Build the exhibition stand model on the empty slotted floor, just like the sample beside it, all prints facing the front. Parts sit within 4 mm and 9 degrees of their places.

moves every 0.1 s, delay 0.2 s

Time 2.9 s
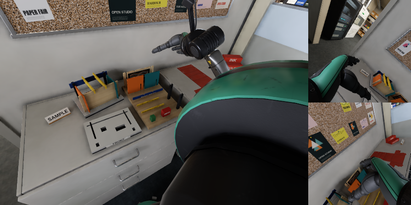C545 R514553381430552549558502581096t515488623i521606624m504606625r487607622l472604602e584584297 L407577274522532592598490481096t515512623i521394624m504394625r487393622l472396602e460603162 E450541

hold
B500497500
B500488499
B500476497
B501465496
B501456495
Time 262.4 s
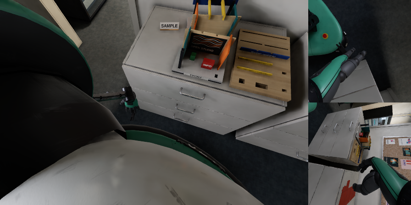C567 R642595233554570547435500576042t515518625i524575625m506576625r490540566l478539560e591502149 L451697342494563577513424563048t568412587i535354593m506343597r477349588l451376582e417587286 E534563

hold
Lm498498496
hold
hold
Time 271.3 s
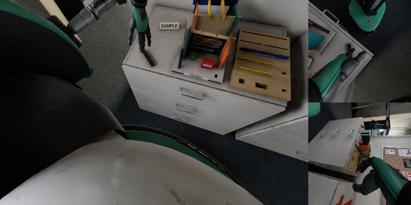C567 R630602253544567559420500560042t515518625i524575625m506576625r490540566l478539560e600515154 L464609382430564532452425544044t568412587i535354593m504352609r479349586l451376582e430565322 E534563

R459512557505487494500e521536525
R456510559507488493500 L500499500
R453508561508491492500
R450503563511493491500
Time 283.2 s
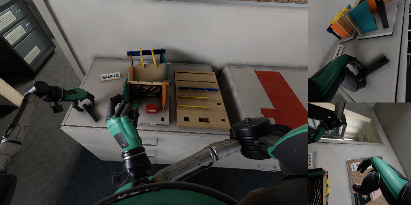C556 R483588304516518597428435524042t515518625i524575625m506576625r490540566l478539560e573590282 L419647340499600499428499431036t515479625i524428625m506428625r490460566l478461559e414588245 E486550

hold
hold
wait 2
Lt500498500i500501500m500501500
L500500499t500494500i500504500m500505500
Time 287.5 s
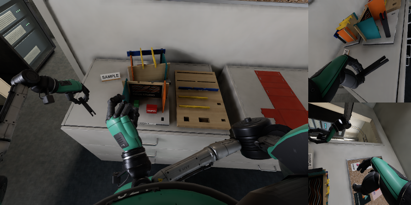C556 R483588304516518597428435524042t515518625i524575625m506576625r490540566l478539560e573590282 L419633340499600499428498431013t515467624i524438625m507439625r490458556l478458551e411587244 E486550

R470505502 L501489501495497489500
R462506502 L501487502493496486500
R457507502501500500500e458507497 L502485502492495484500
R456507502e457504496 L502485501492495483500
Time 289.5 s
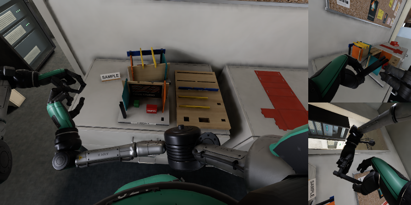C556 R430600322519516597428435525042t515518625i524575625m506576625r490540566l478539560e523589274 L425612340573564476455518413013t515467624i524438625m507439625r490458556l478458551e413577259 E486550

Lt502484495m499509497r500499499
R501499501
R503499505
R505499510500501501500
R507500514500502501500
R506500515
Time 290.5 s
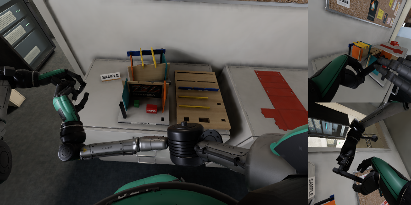C556 R433600329520516597429435526042t515518625i524575625m506576625r490540566l478539560e525588277 L425612341573564476455518413013t516467624i524438625m507439626r490457555l478458550e413577259 E486550

R502501507
hold
hold
hold
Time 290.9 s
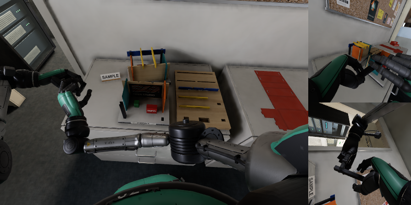C556 R434601333520516597429435526042t515518625i524575625m506576625r490540566l478539560e526588278 L425612341573564476455518413013t516467624i524438625m507439626r490457555l478458550e413577259 E486550

hold
R500500500
hold
R500500499
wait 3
Rt500504500i500497500m500498501
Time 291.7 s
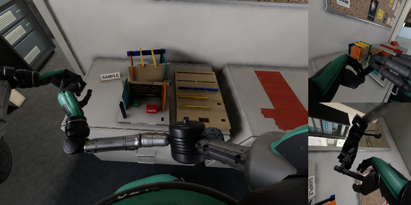C556 R434601332520516597429435526042t515518625i524575625m506576625r490540566l478539560e526588278 L425612340573564476455518413013t516467624i524438625m507439626r490457555l478458550e413577259 E486550

Rt500506500i500495500m500496501
Rt500506500m500495500
Rt500505500i500495500m500494500
Rt500505500i500495500m500494500
Rt500505500i500495500m500495500
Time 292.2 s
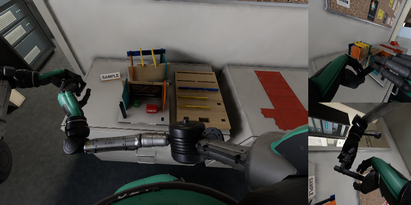C556 R434601332520516597429435526031t515524625i524570625m506571625r490540566l478539560e526588278 L425612341573564476455518413013t516467624i524438625m507439626r490457555l478458550e413577259 E486550

Rt500505500i500495500m500494500
Rt500505500i500495500m500494500 Lt500485495i499506498m499509496
Rt500505500i500495500m500495500
Rt500505500i500495500m500494500
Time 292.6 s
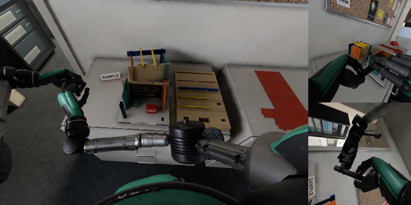C556 R434601332520516597429435526018t515530625i524563625m506563626r490540566l478539560e526588278 L425612341573564476455518413013t516467624i524438625m506439626r490457555l478458550e413577259 E486550

Rt500505500i500495500m500494500
Rt500506500i500495500m500494500
Rt500501499i500494500m500500499
Rt500507498i500498499m500497498
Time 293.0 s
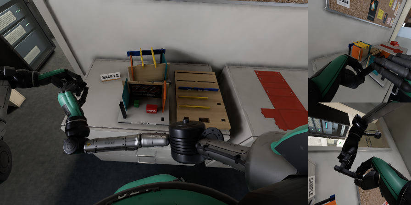C556 R434601332520516597429435526009t515534625i524558626m506558626r490540566l478539560e526588278 L425612341573564476455518413013t515467624i524438625m506439625r490457555l478458550e413577259 E486550

R500500500t501513496i499496498m500494497r500500498l501501498
Rt502519494i498494497m500492497r500500497
Ri498492497l501501497
Rm499491496r500500497
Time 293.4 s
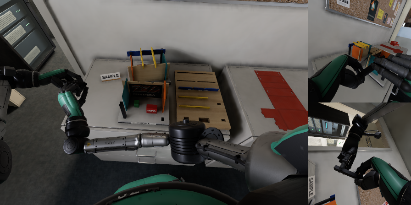C556 R434601333520516597429435526007t515535625i524558626m507558626r490540565l479540558e526588278 L425612341573564476455518413013t515467624i524438625m506439625r490457555l478458550e413577259 E486550

Rr500500497l500500498
Rr500500497l500500498
hold
Rr500501497l500501498
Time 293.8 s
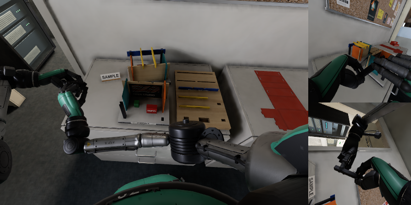C556 R434601332520516597429435526007t515535625i524557625m506557626r490540561l479540555e526588278 L425612341573564476455518413013t515467624i524438625m506439625r490457555l478458550e413577259 E486550

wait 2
Rr500501498l500501498 Lt500492498i500503499m500504498
Lt499500500i500501500m500501500
Lt500501500i500499500m500499500
Rt502518494r500501499l500500499 Lt500501500i500498500m500498500
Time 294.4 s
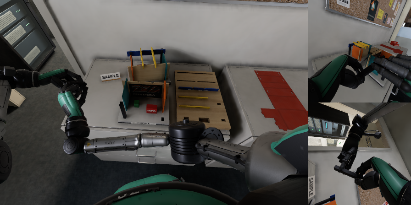C556 R434601332520516597429435526007t515535625i524557625m506557626r490541557l478542552e526588278 L425612341573564476455518413014t515467625i524438625m506439626r490457555l478458550e413577259 E486550

Lt500502500i500497500m500498500
Lt500502500i500497500m500497500
Lt500509500i500492500m500492500r500501504l500502503
Lt500513500i500487500m500487500l500501503
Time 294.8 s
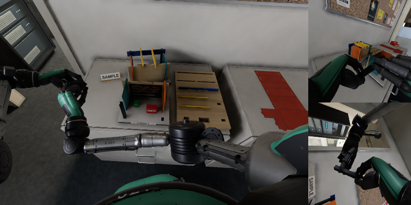C556 R434601333520516597429435526007t515536625i524558625m506557626r490542557l478542551e526588278 L425612341573564476455518413019t515470625i524435625m506436626r490457555l478458550e413577259 E486550

Li500490500r500502507l501502506
Li500495500r500501504l501501503
Lr500500502
Lr500500502l500500502
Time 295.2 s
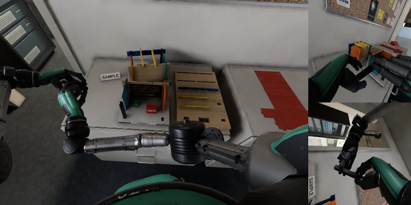C556 R434601333520516597429435526007t515536625i524558625m506557626r490542557l478542551e526588278 L425612341573564476455518413044t515482625i524423625m506424626r490459562l478460556e413577259 E486550

hold
Lr500500502
Lr500500502l500500502
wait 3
L497499501
L491497502l501501501
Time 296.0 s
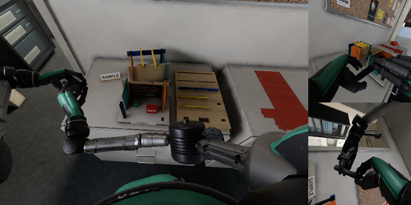C556 R434601333520516597429435526007t515536625i524558625m506557626r490542557l478542551e526588278 L425612341573564476455518413045t515483625i524423625m506423626r490459565l478460559e413577259 E486550

L484495503
L480494504
L480495504499500500500r500500501
L483495504
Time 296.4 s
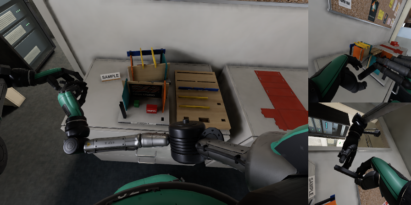C556 R434601332520516597429435526007t515536625i524558625m506557626r490542557l478542551e526588278 L419611342573564476455518413045t515483625i524423625m506423626r490459565l479461560e411571262 E486550

L489496502e497456522
Le499472513
hold
hold
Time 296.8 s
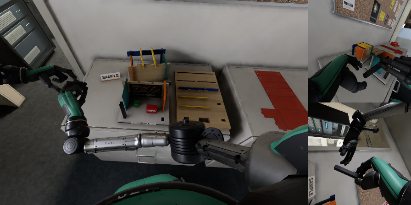C556 R434601333520516597429435526007t515536625i524558625m506557626r490542557l478542551e526588278 L414609343573564475455518412045t515483625i524423625m506423626r490459566l479461560e409556270 E486550

hold
R501493500500500499500 L497498496e498526486
R503487500500499498500 L497496490e495545472
R504484499499499497500e509497510 L496495484e494543468
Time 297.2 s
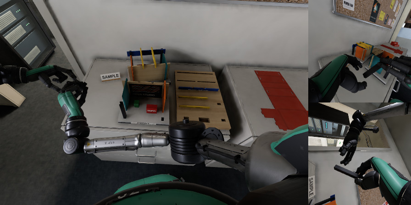C556 R434600333520516597428435526007t515536625i524558625m506557626r490542556l478542551e526588278 L414609342573564475455517412045t515483625i524423625m506423626r490459566l479461560e409559269 E486550

R505477498499498496500e512493517 L496492479e493533469
R509463496499498492500e518490522 L492488470e491531463
R516453493499497488500e526492523 L490486460e489531456
R523451487498496486500e531494520 L489484456
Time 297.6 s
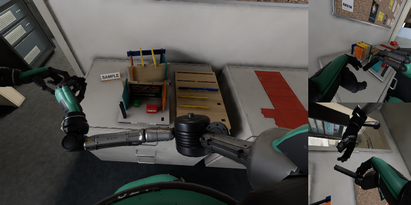C556 R436591332519516597424440525007t515536625i524558625m506557626r490542556l478542551e531586284 L412607334572564475455517412045t515483625i524423625m506423626r490459566l479461560e406575255 E486550

R532460482498495485500 L489484455
R542475477498495484500 L489484456
R549493477499495484500e550505503 L489484457e489509461
R552508479499495483500 L488484458e485502459
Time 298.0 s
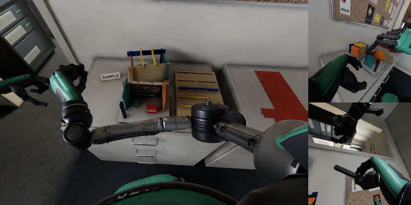C556 R448575326516515598412458521007t515536625i524558625m506557626r490542556l478542551e546584291 L408600317572565475455517412045t515483625i524423625m506423626r490459566l479461560e402583238 E486550

R551519482498495483500 L489485460e483496459
R550526484498496482500 L491488467e488496467
R549530487497496482500 L494491477
R549533491497496483500 L498496489
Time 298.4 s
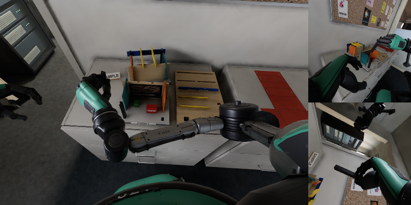C556 R468581318512514598403480514007t515536625i524558625m506557626r490542556l478542551e567584291 L403595301572565475455517412045t515483625i524423625m506423626r490459566l479461560e397583222 E486550

R548535495497495483500
R547536497498495483500
R546536500498496484500
R545537502498496485500m500492497r500501499e542473488
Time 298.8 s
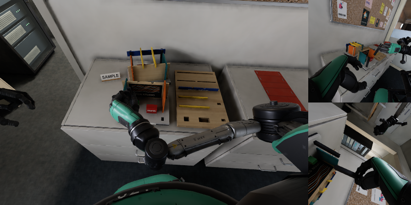C556 R487594316508515599400504507007t515536625i524558625m506557626r490542556l478542551e589578287 L403594298573564475455517412045t515483625i524423625m506423626r490459566l479461560e396583220 E486550

R543538505498496486500e536473488
R540539507498497487500e529477489
R531538507498498490500 L500500500
R516533505499498494500
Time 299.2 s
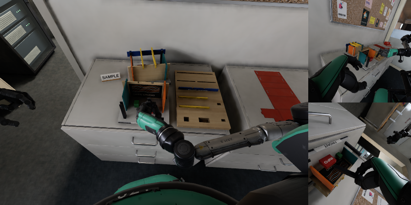C556 R504610318505516599403524502007t515536625i524558625m507558626r490543556l478542551e604568282 L403594298573564475455517413045t515483625i524423625m506423626r490459566l479461560e396583220 E486550

R505523502499499497500
R500512500
hold
hold
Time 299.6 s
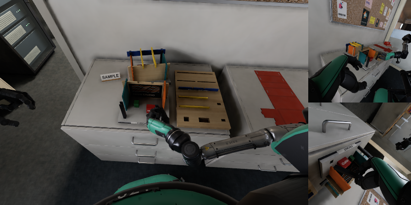C556 R508620319505516599405530500007t515536625i524558625m507558626r490543556l478542551e605568281 L403594298573564475455517413045t515483625i524423625m506423626r490459566l479461560e396583220 E486550

hold
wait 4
R498505501502502501500
R497510501503503501500
R497509500
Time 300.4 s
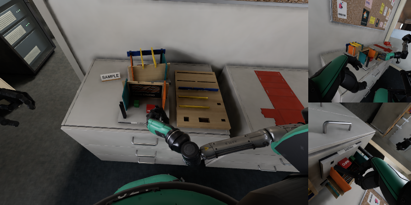C556 R508620319506516599404529501007t515536625i524558625m507558626r490543556l478542551e605569281 L403594298573564475455517413045t515483625i524423625m506423626r490459566l479461560e396583220 E486550

R499503499501501500500
hold
hold
hold
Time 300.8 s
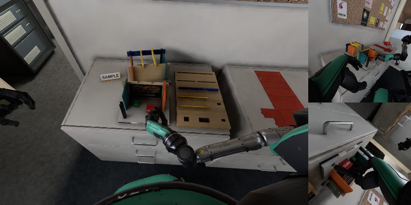C556 R507622319508514599404529504007t515536625i524558625m507558626r490543556l478542551e603571281 L403594298573564475455517413045t515483625i524423625m506423626r490459566l479461560e396583220 E486550

R501501500
R501503500501500501500
R502504499
R501503499
R500502499
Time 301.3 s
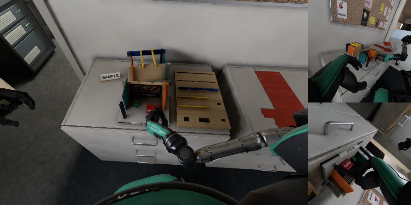C556 R508623319508513599404528504007t515536625i524558625m507558626r490543556l478542551e603572280 L403594298573564475455517413045t515483625i524423625m506423626r490459566l479461560e396583220 E486550

R498502499
R497502498
R497501497
R499500498500500501500
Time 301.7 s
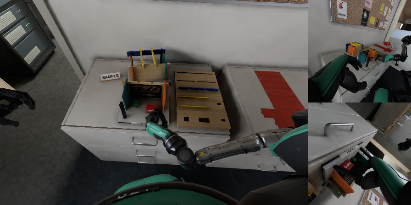C556 R507624318508513599404528504007t515536625i524558625m507558626r490543556l478542551e602573280 L403594298573564475455517413045t515483625i524423625m506423626r490459566l479461560e396583220 E486550

R501500500498500504500
R504499503496501506500m498491496
R505499503496501507500
R506499503496501507500
